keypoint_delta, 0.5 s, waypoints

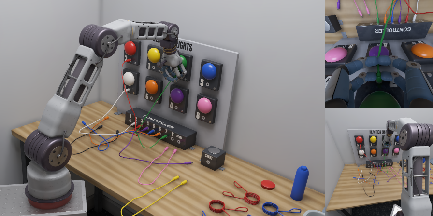R 99 571 1702, 21 95 24, -76 0 65, 0, tips 18 -7 130, 18 5 130, -18 11 131, -18 -12 130. Base. Camera 893, 3 39 92, 100 -8 0

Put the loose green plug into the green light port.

R497489495517499487484499516t500487501i500515501m500509500r500492501 B500500500
